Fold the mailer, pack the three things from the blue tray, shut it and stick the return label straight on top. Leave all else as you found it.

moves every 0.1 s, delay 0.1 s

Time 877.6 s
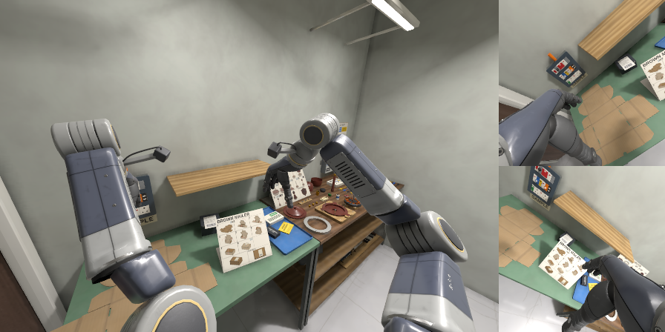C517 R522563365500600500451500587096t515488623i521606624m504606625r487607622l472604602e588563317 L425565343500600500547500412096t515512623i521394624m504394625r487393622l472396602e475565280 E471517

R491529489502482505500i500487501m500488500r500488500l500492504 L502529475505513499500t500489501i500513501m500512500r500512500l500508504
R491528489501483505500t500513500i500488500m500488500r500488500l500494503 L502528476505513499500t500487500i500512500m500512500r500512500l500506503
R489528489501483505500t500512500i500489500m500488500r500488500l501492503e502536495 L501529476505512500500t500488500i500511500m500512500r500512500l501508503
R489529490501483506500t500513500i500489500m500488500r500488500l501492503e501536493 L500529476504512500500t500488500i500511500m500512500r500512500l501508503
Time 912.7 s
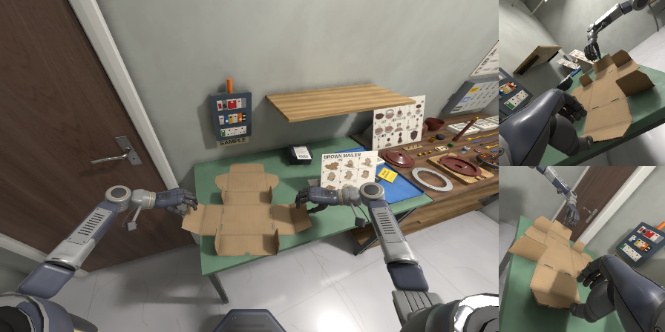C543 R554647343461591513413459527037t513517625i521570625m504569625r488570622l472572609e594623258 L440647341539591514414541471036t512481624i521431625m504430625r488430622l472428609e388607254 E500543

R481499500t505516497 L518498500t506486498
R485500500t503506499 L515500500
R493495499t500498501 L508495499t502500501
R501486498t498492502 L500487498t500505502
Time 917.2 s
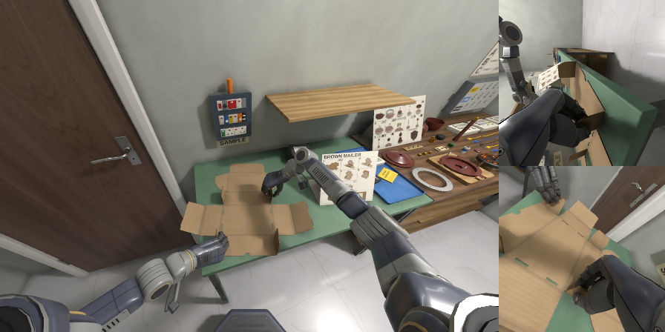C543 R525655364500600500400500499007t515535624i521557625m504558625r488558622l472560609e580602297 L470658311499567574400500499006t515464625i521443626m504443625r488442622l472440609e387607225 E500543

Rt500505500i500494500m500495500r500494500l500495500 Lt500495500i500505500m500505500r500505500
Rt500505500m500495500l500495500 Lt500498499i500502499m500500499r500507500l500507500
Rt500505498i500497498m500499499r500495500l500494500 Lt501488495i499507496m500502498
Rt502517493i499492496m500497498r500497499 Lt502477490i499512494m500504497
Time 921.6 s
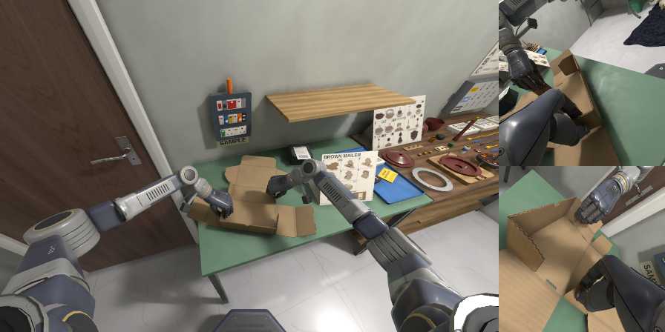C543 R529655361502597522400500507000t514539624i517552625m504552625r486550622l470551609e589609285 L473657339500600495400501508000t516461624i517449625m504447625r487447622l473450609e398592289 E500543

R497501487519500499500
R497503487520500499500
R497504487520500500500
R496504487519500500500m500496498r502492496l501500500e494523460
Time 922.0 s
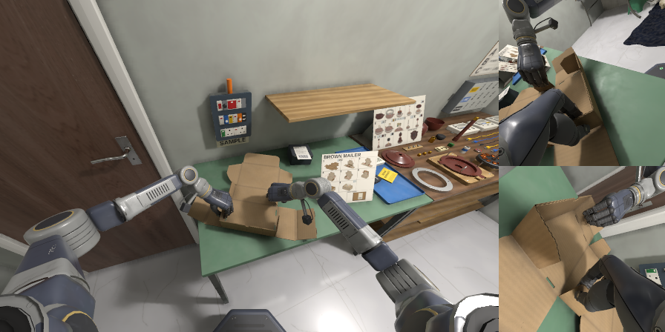C543 R529655358504589546400501507000t514539624i517552625m504552625r486551623l472550609e592619270 L473657339500600495400501508000t515461624i517449625m503448625r487447622l473451609e398592289 E500543

R496506487518500499500e490521461
R496507488515500499500
R497507489510500499500
R497508489505499500500
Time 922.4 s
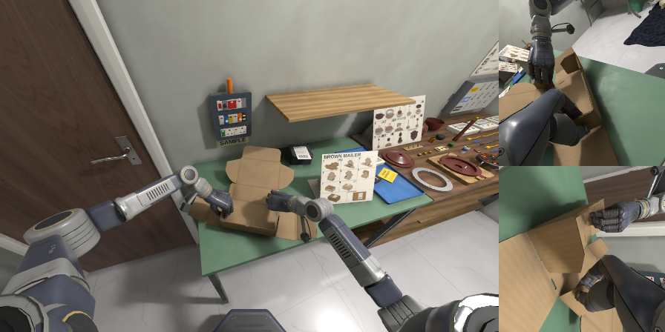C543 R528656354506572569400500508000t513539624i517552625m504552625r486552623l472550609e588628254 L473657340500600496400501508000t515461624i517449625m503448625r487447622l473451609e398592290 E500543

R497510490r503490495
R497511490
R496513490
R496515490t507528487i503485493m501493496r502493497
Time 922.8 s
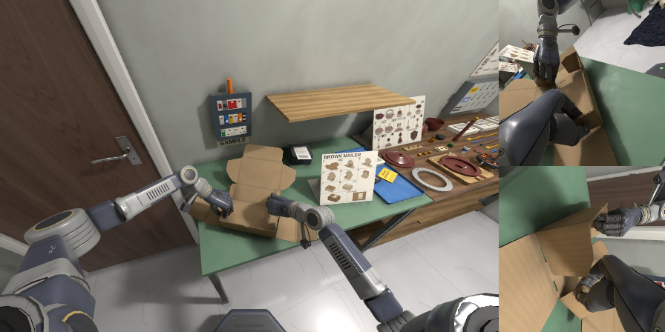C543 R528657352506569572400500508000t511539624i517552625m504552625r487552623l470550609e585630247 L473657340501600496400501508000t515461624i517449625m503448625r487447622l473451609e399592290 E500543

R497517490
R498519490
R499520491 Lt502472487r501506498l500499500
R500519492i500495498r501491496
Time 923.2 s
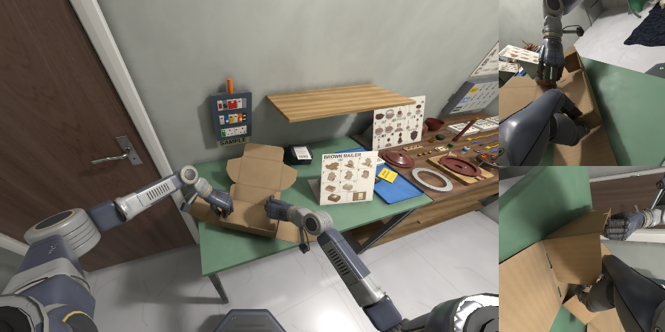C543 R527659350505568573400500508000t507542623i520541620m505554626r487555624l463554610e583631244 L473657340501600496400501508000t515461624i517449625m503448625r487447622l473451609e399592290 E500543

R501520492496501500500
R502521493499502498500
R503520495501503497500i500496498m500489494
R503517496501501498500t510522490r503488495
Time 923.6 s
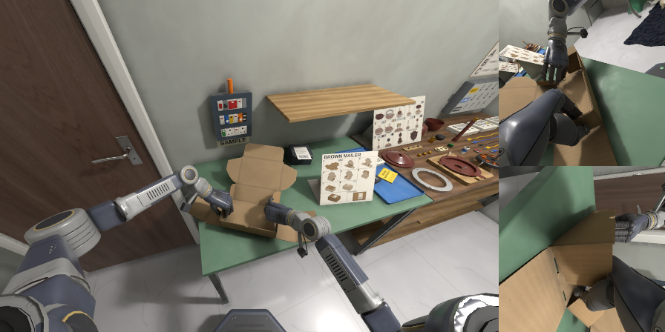C543 R527661348508566575400501510000t508546621i520540620m505553626r485557625l462555610e582633241 L473657340501600496400501508000t515461624i517449625m503448625r487448622l473450609e399592290 E500543

R502517497
Rt508518491i499497499 Lt501473487i503516492l500501500
hold
Ri499496498
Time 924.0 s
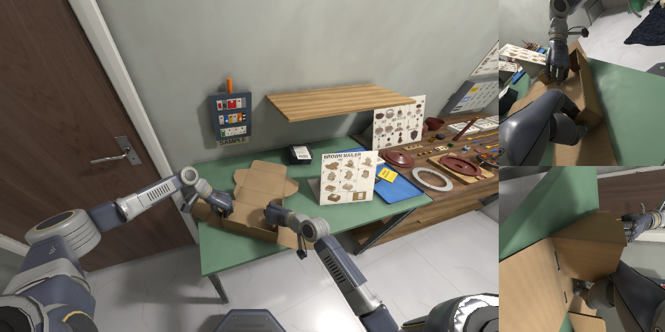C543 R527664347509568573401502510000t511550620i520541621m505556626r488545620l472550609e580633239 L473658340500600496400501508000t516460624i517447625m503448624r487450621l473450609e399593289 E500543

hold
hold
Rt507510495i499500499m500492496r499504501l500503501
Rt505494502i500514504m499502499r499511501l499510501
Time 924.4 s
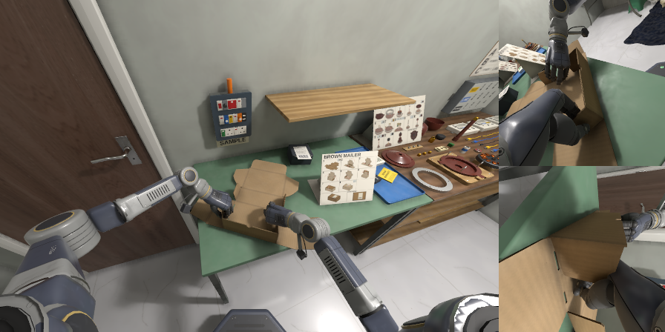C543 R527664347509568573401502511000t511551620i521541621m505556626r488545620l473550609e580633239 L473658340500600496400501507000t516459624i517447625m503448624r487450621l473451609e399593289 E500543

Rt504479504i501521504m499511500r500515501l499514501
Rt503476504i502519504r500518501l500515500
Rt505473504m500507499r500512501l501509500
Rt502487501i501515503l501506499
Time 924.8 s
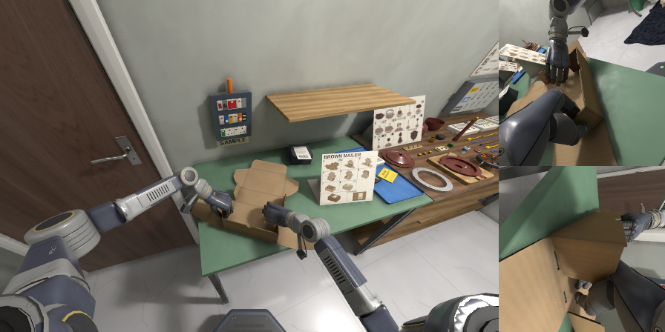C543 R527664347509567573401502511013t513532623i521555623m503566626r488563621l472565610e580633239 L473658340500600496400501507000t516459624i517447625m503448624r487451621l473451609e399593289 E500543

Rt501497500i500515502r500502500
R500506499502500499500t500502500i500516502r500501500l500502500
R503499498497502500500t500503501i499513502
R507490496492505502500i500510502
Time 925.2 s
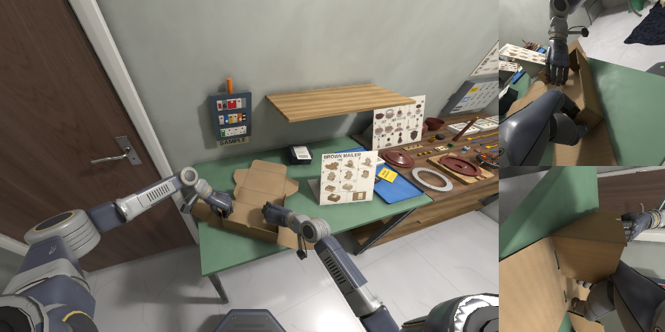C543 R527664347509568573401502511026t515526624i521567625m504567625r488567622l473569609e580633239 L473658340500600496400500507000t516459624i517447625m503448624r487451621l473451609e399593289 E500543

R510483495489508503500i500503501
R512480495487509503500i500495500 Lt499474487i502518492r501501500l500499500
R512479495486509504500i500493499
R512479496487508504500
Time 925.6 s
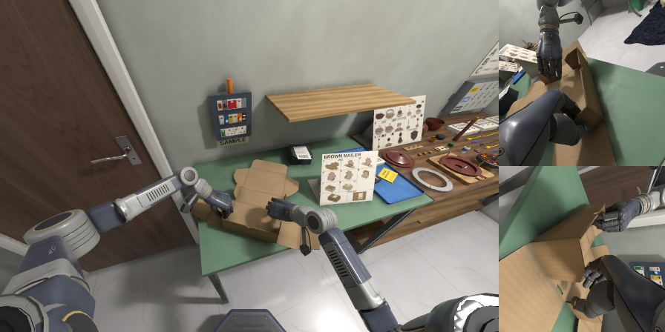C543 R532657344513580558403500522027t515527625i521571626m504567625r488567622l473569609e579633242 L473658340500600496400501507000t516459624i519447625m503448624r488450621l473451609e398593289 E500543

R507486497491505502500
R502494498 Lt498474488i499519491l500501500
hold
R500500499
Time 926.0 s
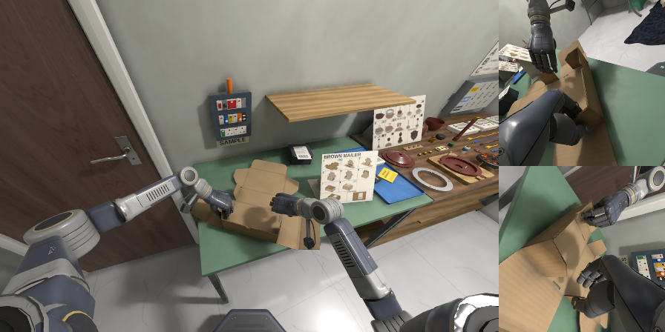C543 R534652343514587548404500528025t515527625i521567625m504567625r488567622l473569609e582631248 L473658340500600496400501507000t517459624i520447625m503448624r488450622l473451609e398593289 E500543

hold
R501501500499500501500
R502501504493500502500
R503501509487500504500
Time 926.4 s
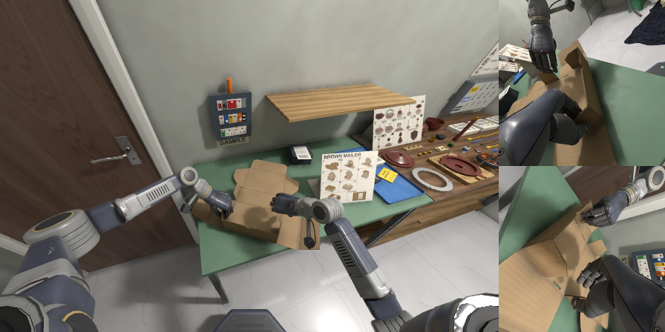C543 R534653343513588546404500528025t515527625i521567625m504567625r488567622l473569609e582631248 L473658340500600496400501507000t517459624i520447625m503448624r488450622l473451609e398593289 E500543

R504501512484500505500
R505501512484500505500
R504501512484501505500
R504501511484501505500
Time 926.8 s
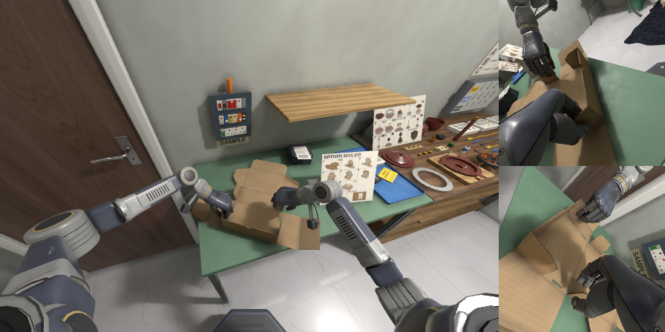C543 R536653347507597524404500528025t515527625i521567625m504567625r488567622l473569609e589624262 L473658339500600496400501507000t517459624i520447625m503448624r488450622l473451609e398593289 E500543

R504501511484500505500
R504501511485500504500
R502500507491500503500
R501499502497500501500
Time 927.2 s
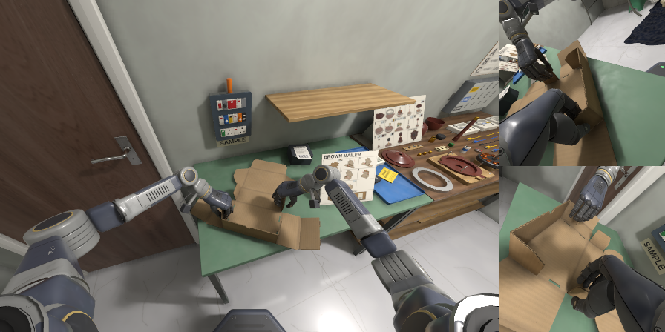C543 R537654351500600501404500529025t515527625i521567625m504567625r488567622l473569609e590617275 L473658339500600496400501507000t517459624i520447625m503448624r488450622l473451609e398593289 E500543

hold
Rt500505500i500496500m500496500r500496500l500496500
Rt500506500m500495500r500495500l500495500
Ri500495500r500495500l500495500
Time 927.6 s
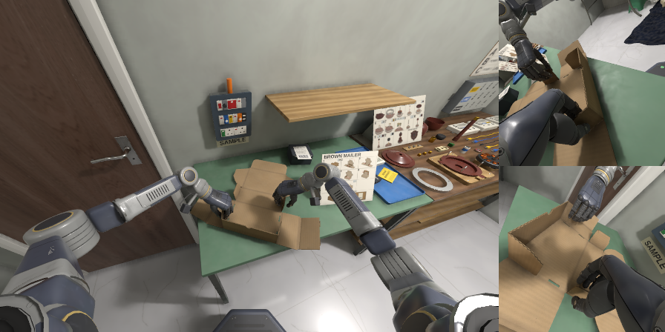C543 R537654352500600500404500529021t515529625i521565625m504565625r488565622l472567609e590616277 L473658339500600496400501507000t517459624i520447625m503448624r488450622l473451609e398593289 E500543

R500500499t500506500i500495500m500495500r500495500l500494500 Li500520490m501507496l500499500
Rt500505500i500495500m500495500r500495500l500494500
Rt500506500i500495500m500495500r500495500l500494500
Rt500506500i500495500m500495500r500495500l500494500
